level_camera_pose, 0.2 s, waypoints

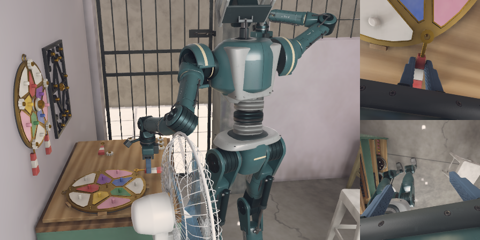R 415 297 1780, 0 100 0, 89 0 45, 110. L -143 697 1296, -1 100 2, -10 -2 99, 19. Base. Camera 753, 0 34 94, 100 1 0
R604574695500600500589500545110 L464674574499600502490498599019 B500500500

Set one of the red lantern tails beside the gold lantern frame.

L464675574499600502490498599000
